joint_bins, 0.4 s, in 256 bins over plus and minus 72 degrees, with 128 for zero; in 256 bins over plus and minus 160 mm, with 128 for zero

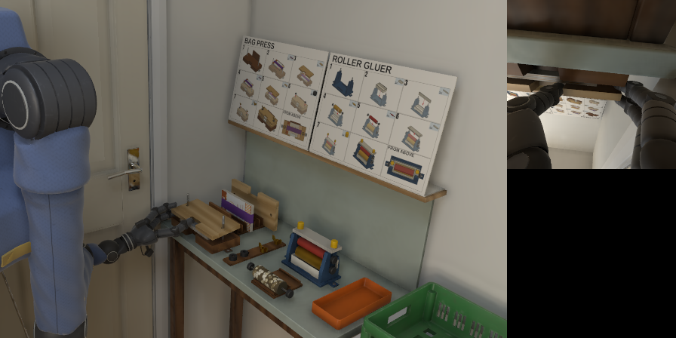R joints 1 -6 -51 82 67 19 -89, 700 88 52, 93 -26 26, 27 96 -1, 86, tips 0 -58 177, 15 48 178, -15 54 179. Torso joints 804. Base. Camera -421 -1088 837, 74 57 -35, 63 -78 5

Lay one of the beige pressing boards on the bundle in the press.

128 128 128 128 128 128 128 191 128 123 128 128 133 128 128 132 127 128 128 128 128
